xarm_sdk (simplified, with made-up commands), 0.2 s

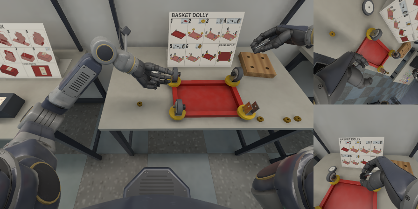R 576 -398 282, 8 65 -75, 99 -13 -1, 18, tips 15 29 124, 24 63 125, 6 63 125, -10 43 56, -22 42 51. L 461 -45 239, -12 -98 -13, -33 -9 94, 40, tips 15 -19 125, 24 -75 125, 6 -75 125, -10 -40 66, -21 -39 60. Base. Head 0 57. Camera 104 -1 598, 54 0 -84, 0 -100 0
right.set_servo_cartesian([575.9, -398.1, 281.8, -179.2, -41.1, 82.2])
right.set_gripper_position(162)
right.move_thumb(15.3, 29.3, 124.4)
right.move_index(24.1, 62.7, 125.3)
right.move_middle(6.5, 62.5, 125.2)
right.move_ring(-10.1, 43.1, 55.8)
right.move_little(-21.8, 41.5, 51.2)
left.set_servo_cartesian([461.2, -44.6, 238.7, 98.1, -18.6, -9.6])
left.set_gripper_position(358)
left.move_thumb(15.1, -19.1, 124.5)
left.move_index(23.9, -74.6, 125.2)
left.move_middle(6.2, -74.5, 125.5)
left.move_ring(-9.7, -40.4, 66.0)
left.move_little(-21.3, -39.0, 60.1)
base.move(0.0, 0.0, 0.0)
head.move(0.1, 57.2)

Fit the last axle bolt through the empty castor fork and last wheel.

right.set_servo_cartesian([565.3, -348.8, 285.7, -179.8, -49.2, 84.2])
right.set_gripper_position(32)
right.move_thumb(16.6, 45.9, 119.1)
right.move_index(22.1, 53.3, 122.2)
right.move_middle(5.4, 54.3, 122.1)
right.move_ring(-10.4, 42.6, 55.9)
right.move_little(-21.2, 41.1, 51.6)
left.set_servo_cartesian([478.9, -40.7, 240.7, 94.7, -10.1, -5.7])
left.set_gripper_position(360)
left.move_thumb(15.3, -19.2, 124.8)
left.move_index(23.6, -74.2, 125.6)
left.move_middle(6.2, -74.7, 125.5)
left.move_ring(-10.6, -40.0, 66.0)
left.move_little(-21.1, -39.4, 59.9)
base.move(0.2, -0.1, 0.0)
